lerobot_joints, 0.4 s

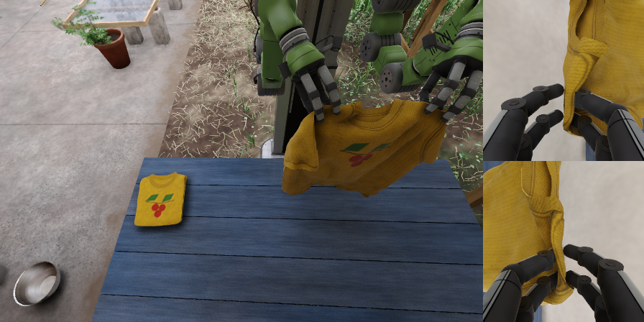R joints -1 14 62 90 79 -140 63, 600 -83 1362, 74 43 -53, 58 1 81, 0, tips 17 -7 148, 18 8 149, -18 8 149, -18 -7 149. L joints 9 11 66 88 87 -139 60, 597 142 1362, 74 -42 -52, -58 -1 -82, 0, tips 19 7 147, 18 -8 147, -18 -7 148, -18 8 148. Torso joints 796. Base. Camera 984 -219 1750, -55 -8 -83, -6 100 -6
{"right_j1.pos": -1.2, "right_j2.pos": 13.8, "right_j3.pos": 61.9, "right_j4.pos": 90.3, "right_j5.pos": 79.5, "right_j6.pos": -139.8, "right_j7.pos": 63.0, "right_grip.pos": 0, "right_thumb_x.pos": 17.2, "right_thumb_y.pos": -6.9, "right_thumb_z.pos": 147.7, "right_index_x.pos": 18.4, "right_index_y.pos": 7.8, "right_index_z.pos": 148.9, "right_middle_x.pos": -18.4, "right_middle_y.pos": 7.9, "right_middle_z.pos": 148.8, "right_ring_x.pos": -18.4, "right_ring_y.pos": -7.2, "right_ring_z.pos": 148.6, "left_j1.pos": 8.5, "left_j2.pos": 11.2, "left_j3.pos": 65.7, "left_j4.pos": 87.8, "left_j5.pos": 86.9, "left_j6.pos": -139.4, "left_j7.pos": 60.1, "left_grip.pos": 0, "left_thumb_x.pos": 18.8, "left_thumb_y.pos": 7.3, "left_thumb_z.pos": 146.6, "left_index_x.pos": 18.4, "left_index_y.pos": -7.6, "left_index_z.pos": 147.4, "left_middle_x.pos": -18.4, "left_middle_y.pos": -7.4, "left_middle_z.pos": 148.4, "left_ring_x.pos": -18.4, "left_ring_y.pos": 8.4, "left_ring_z.pos": 147.9, "t1.pos": 795.6, "forward.pos": 0.0, "left.pos": 0.0, "turn_left.pos": 0.0}

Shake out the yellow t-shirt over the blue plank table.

{"right_j1.pos": -1.4, "right_j2.pos": 6.3, "right_j3.pos": 58.0, "right_j4.pos": 99.2, "right_j5.pos": 76.4, "right_j6.pos": -136.1, "right_j7.pos": 59.4, "right_grip.pos": 0, "right_thumb_x.pos": 18.3, "right_thumb_y.pos": 23.9, "right_thumb_z.pos": 128.4, "right_index_x.pos": 18.4, "right_index_y.pos": -35.4, "right_index_z.pos": 117.9, "right_middle_x.pos": -18.4, "right_middle_y.pos": -34.9, "right_middle_z.pos": 117.9, "right_ring_x.pos": -18.4, "right_ring_y.pos": 35.3, "right_ring_z.pos": 117.8, "left_j1.pos": 9.0, "left_j2.pos": 2.6, "left_j3.pos": 63.3, "left_j4.pos": 95.7, "left_j5.pos": 83.8, "left_j6.pos": -135.3, "left_j7.pos": 55.4, "left_grip.pos": 0, "left_thumb_x.pos": 18.3, "left_thumb_y.pos": -20.1, "left_thumb_z.pos": 130.0, "left_index_x.pos": 18.4, "left_index_y.pos": 31.7, "left_index_z.pos": 120.3, "left_middle_x.pos": -18.4, "left_middle_y.pos": 33.6, "left_middle_z.pos": 118.6, "left_ring_x.pos": -18.4, "left_ring_y.pos": -32.1, "left_ring_z.pos": 119.3, "t1.pos": 794.6, "forward.pos": -1.1, "left.pos": -0.1, "turn_left.pos": 0.0}
